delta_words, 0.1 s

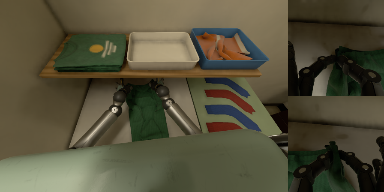R 78 639 514, -15 59 79, 98 -3 20, 0, tips 0 -10 146, 23 78 145, 0 8 148, -23 77 145. L -139 642 480, 1 60 80, 100 1 -2, 0, tips 0 11 144, 23 -84 143, 0 -6 146, -23 -86 142. Base. Head -6 59. Camera 1510, 0 86 52, 100 0 0

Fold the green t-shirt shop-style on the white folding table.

R left 18 down 14 away 15 tipnear 4 ccw 2 tipright 1 close 1t500533477i500500500m500451459r500501500 L left 2 down 14 away 17 tipnear 4 cw 1 tipleft 1t500469481i500495496m500544463r500499500 B500500500
